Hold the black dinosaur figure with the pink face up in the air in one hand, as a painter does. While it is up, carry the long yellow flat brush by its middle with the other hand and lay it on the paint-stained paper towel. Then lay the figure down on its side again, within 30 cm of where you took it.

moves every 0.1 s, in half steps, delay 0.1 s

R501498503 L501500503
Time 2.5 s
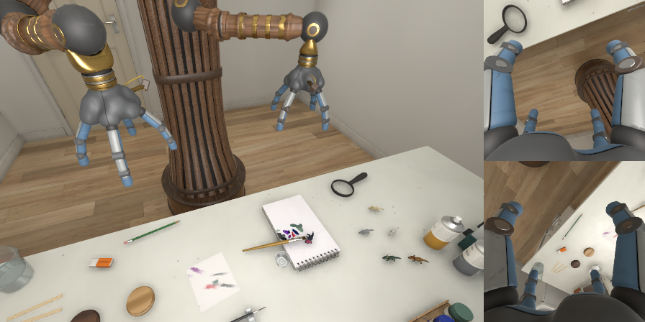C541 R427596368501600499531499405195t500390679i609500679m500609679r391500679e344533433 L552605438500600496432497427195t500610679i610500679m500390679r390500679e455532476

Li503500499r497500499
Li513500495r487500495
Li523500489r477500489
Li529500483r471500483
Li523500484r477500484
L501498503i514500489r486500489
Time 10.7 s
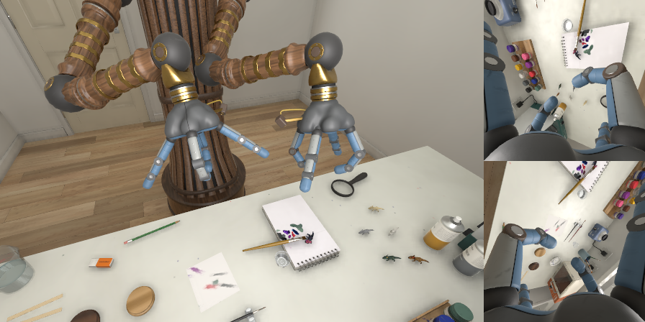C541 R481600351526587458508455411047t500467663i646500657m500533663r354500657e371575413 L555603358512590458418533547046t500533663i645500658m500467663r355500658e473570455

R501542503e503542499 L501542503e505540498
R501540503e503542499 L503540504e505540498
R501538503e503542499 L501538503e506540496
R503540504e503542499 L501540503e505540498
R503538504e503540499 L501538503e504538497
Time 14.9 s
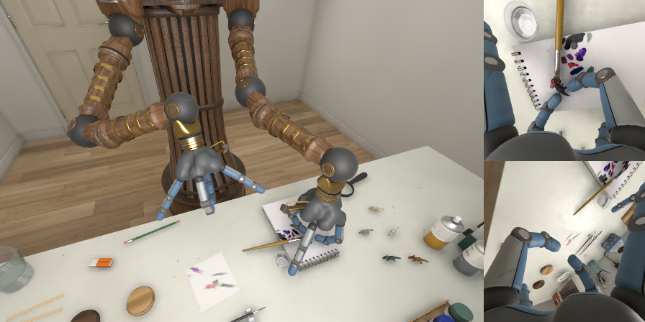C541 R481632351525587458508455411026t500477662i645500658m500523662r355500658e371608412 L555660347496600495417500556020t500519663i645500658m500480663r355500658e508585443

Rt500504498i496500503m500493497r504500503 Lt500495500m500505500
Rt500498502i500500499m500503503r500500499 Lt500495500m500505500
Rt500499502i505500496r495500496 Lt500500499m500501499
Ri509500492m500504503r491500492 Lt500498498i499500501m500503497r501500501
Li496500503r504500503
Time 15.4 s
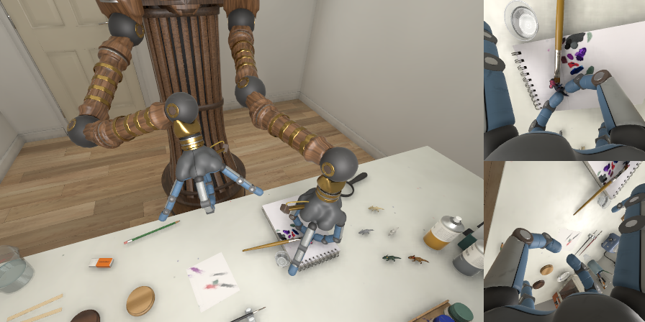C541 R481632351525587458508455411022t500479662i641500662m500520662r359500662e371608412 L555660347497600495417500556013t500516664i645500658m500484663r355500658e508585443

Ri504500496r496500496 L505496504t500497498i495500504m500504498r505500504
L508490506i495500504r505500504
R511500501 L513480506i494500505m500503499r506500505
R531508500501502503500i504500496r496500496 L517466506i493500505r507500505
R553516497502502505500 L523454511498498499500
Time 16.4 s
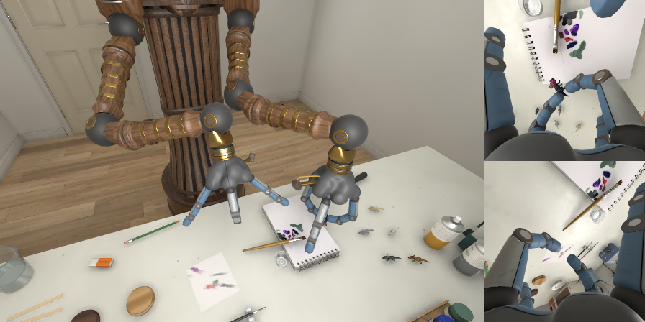C541 R500639348519590460508458410023t500478663i643500660m500521663r357500660e389603408 L565643354502599484417511555012t500516663i632500668m500484663r368500668e498588444

R586528493500502509500e597466496 L539440557477498484500
R587528491501502507500e603468503 L543436563473498482500
R571524495502502505500e587474509 L545436564473498482500
R548516497 L543438558475498483500
R525506499497500501500 L532452544481500489500
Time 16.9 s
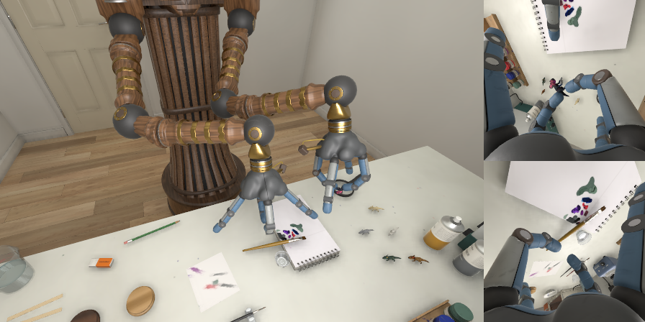C541 R521646346511591461509460409023t500478663i643500660m500521663r357500660e414595408 L576626368517590461420536548012t500516663i632500668m500484663r368500668e484599450

L521466530486500491500
L510482516
hold
hold
hold
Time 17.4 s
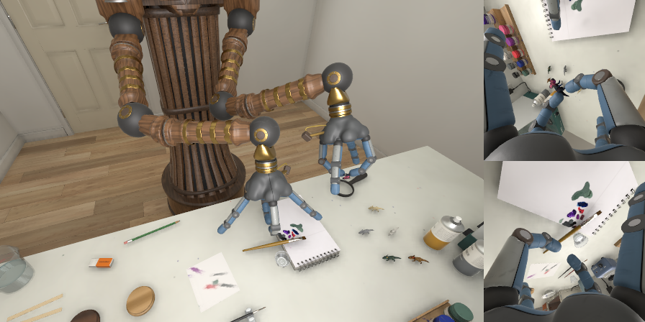C541 R523647346511591460510459409023t500478663i643500660m500521663r357500660e417594409 L580620373521586453422544545012t500516663i632500668m500484663r368500668e482603452

hold
hold
R496498500 L497498501
hold
L497498501
hold
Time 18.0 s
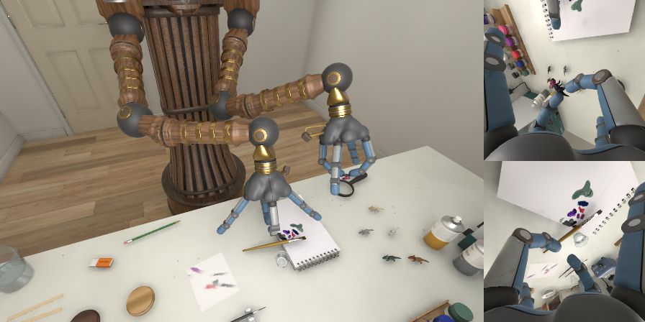C541 R523647345511591460509459409023t500478663i643500660m500521663r357500660e417594409 L580620373522586454422544545012t500516663i632500668m500484663r368500668e482603452

hold
R503514495502500501500
R503530488
R505542485503500499500
R506544483
R505536485
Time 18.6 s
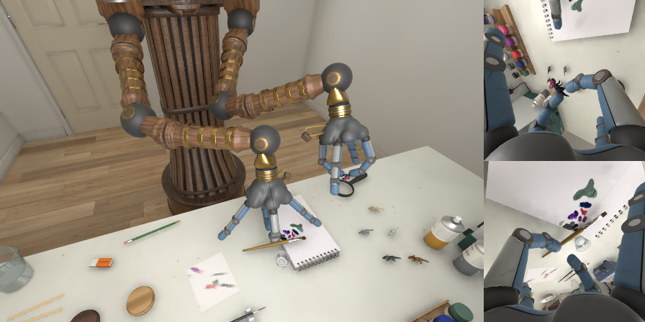C541 R523653343511592462510461409023t500478663i643500660m500521663r357500660e419595410 L580620373522586454422544545012t500516663i632500668m500484663r368500668e482603452

R503526490
R502522492
R501520494 Lt500496497m500502499
R499512497
hold
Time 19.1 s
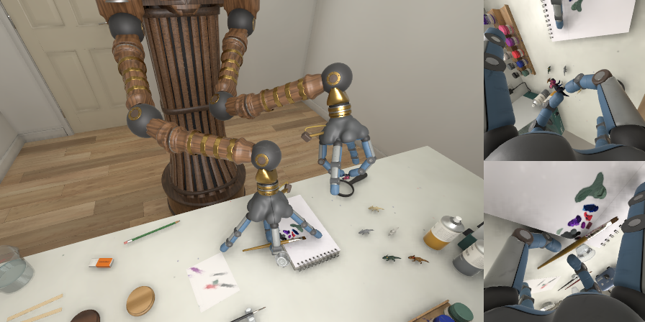C541 R525661339511592462509461408023t500478663i643500660m500521663r357500660e423597412 L580620373522586454422544545012t500516663i632500668m500484663r368500668e482603452

hold
Rt500505500i503500498m500495500r497500497
hold
Rt500505500m500495500
R499498502t500505500m500495500r497500497
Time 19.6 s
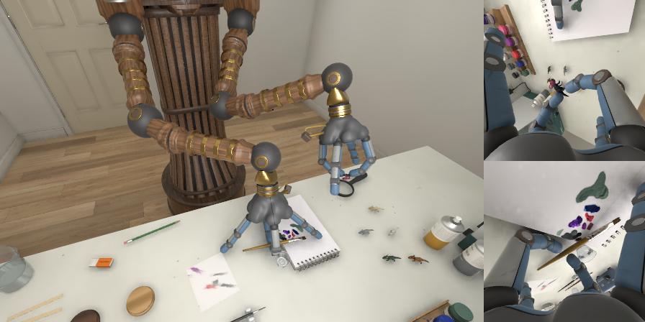C541 R525662339511592462509461408016t500483663i645500659m500518663r357500660e423597412 L580620373522586454422544545012t500515663i632500668m500483663r368500668e482603452

Rt500505500m500495500
Rt500505500m500495500
Rt500502500m500499500
R499498502t500501498i498500502m500497497r497500497
Rt500502498i493500506m500495496r501500500
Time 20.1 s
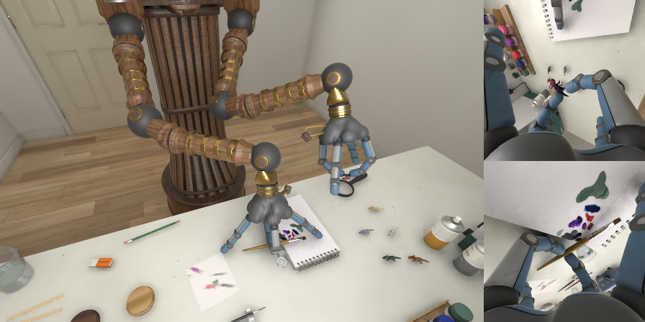C541 R525662339511592462509461409006t500488663i646500658m500514664r358500661e423597412 L580620373522586453422544545012t500515663i632500668m500483663r368500668e482603452

Rt500503498m500494496r503500502
R499488502i492500506r503500503e505486494
R497470501i492500506r501500501
R488454497502500501500i492500506m500496498
R481446493504504500500i492500505r501500500
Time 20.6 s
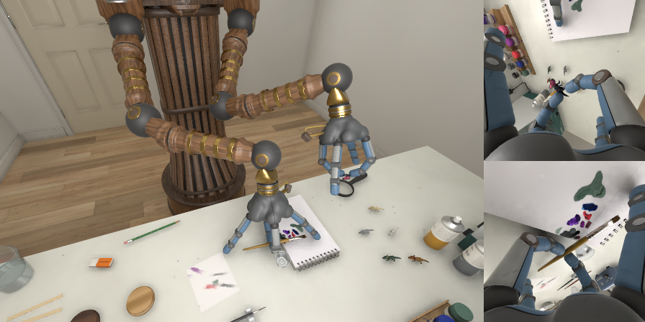C541 R525659339511592461509460409005t500488663i637500665m500513663r364500666e422595411 L580620373522586454422544545012t500515663i632500668m500483663r368500668e482603452

R461452484508510502500
R433470470514518502500i495500503
R414486458519524502500i497500502r505500503
R408490456521528503500r507500505e489472486
R406492455521528503500e492468485
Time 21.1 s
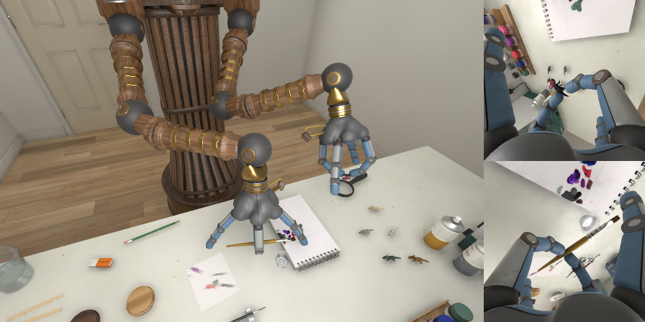C541 R511650332506595470498470405005t500488663i628500671m500513663r366500667e417591407 L580620373522586453422544545012t500515663i632500668m500483663r368500668e482603452

R406490455521528503500e497466488
R411498459519526502500e503470488
R420506463516522503500
R435526473512516503500
R456540481
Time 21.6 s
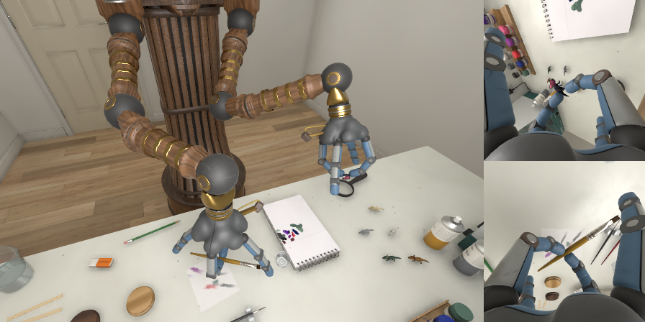C541 R487650321498599488475488404005t500488663i627500672m500513663r372500671e414584404 L580620373522586454422544545012t500515663i632500668m500483663r368500668e482603452

R472546489
R484538497
R493530501
R498526504
R500516504
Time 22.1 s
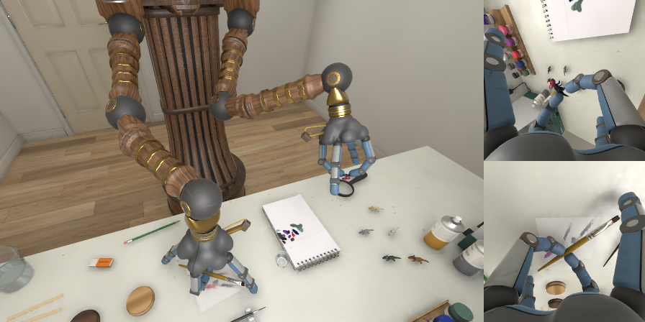C541 R479661317497599490472490404005t500488663i626500672m500513663r372500672e414587404 L580620373522586454422544545012t500515663i632500668m500483663r368500668e482603452

hold
R498502504t500503497r500500499
hold
hold
Rt500501499m500498499r501500501
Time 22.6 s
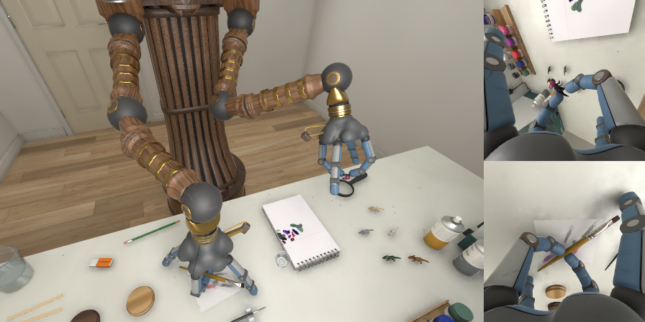C541 R479663317497599490472489405005t500488663i627500671m500513663r372500671e414588405 L580620373522586453422544545012t500515663i632500668m500483663r368500668e482603452

R498502504t500500501m500499500r499500500
Rt500499501m500501500
Rt500498500m500502500r501500501
Rt500498499m500503499
R498498504t500497499m500503499 L498500499
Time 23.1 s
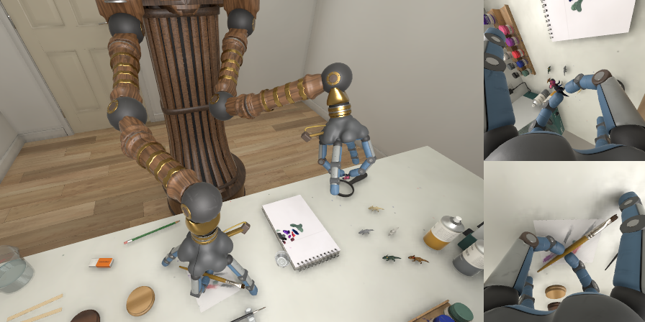C541 R479663317497599490472489405008t500487664i627500671m500514664r371500670e414588405 L580620373522586454422544545012t500515663i632500668m500483663r368500668e482603452

R498476504t500492500i506500496m500507500r494500496 L487512489505500503500
R497452505t500497500i508500495m500502500r493500495 L477524478510500507500
R492444512495500497500t500494500i515500490m500506500r487500490e462498491 L473528474514500509500
R483450521490500493500t500491500i513500491m500509500r489500491 L473530474514500507500
R477456524488500492500t500485501i509500492m500515501r491500493 L473530474514500507500
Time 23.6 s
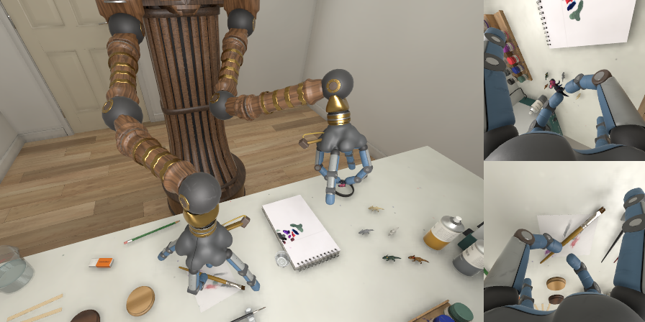C541 R479655318498599488472488405019t500480663i635500666m500520663r364500666e409587404 L576625369518590459420537547012t500515663i632500668m500483663r368500668e483601451

R476458526486500491500t500487503i505500496m500514504r494500496 L474530472514500509500e515476487
R473458533483500489500m500510504 L471536468514502509500e519472485
R468458538482498487500i502500498r499500499 L467540466515502510500
R465458541480498486500 L465542463519500511500
R461456543477498484500 L461546457520500514500
